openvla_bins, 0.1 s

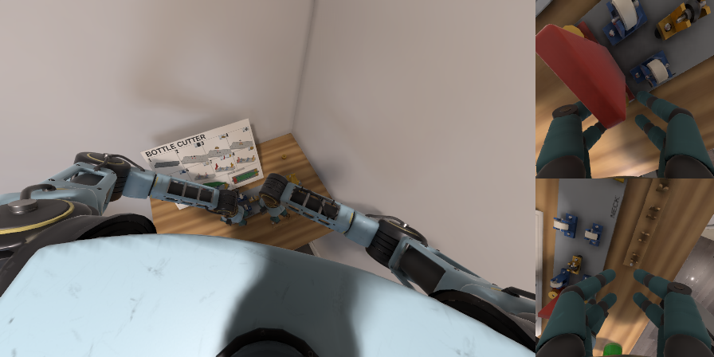R 17 127 690, 0 44 90, 68 66 -33, 22, tips 19 -19 131, 19 19 131, -19 19 131, -19 -19 131. L -136 175 771, 0 45 90, 98 16 -8, 33, tips 18 23 131, 19 -26 132, -19 -23 131, -19 23 131. Base. Camera 804, 0 -45 -90

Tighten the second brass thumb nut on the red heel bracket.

128 128 128 128 128 128 51 128 128 128 128 128 128 128 128 128 128 128 128 129 128 128 129 119 108 62 128 128 128 128 129 128 128 128 128 128 128 128 128 128 128
